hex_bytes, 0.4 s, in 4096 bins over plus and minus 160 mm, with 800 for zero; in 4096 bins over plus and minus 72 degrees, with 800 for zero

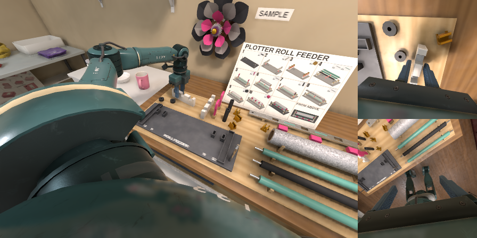R 278 59 84, 0 100 0, 64 0 -77, 110. L 4 401 596, 0 100 0, 66 0 75, 32. Base. Head 50 45. Camera 1296, 0 71 71, 100 0 0

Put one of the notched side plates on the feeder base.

8008008008008008000008027FE807800800800FFF800800800800800
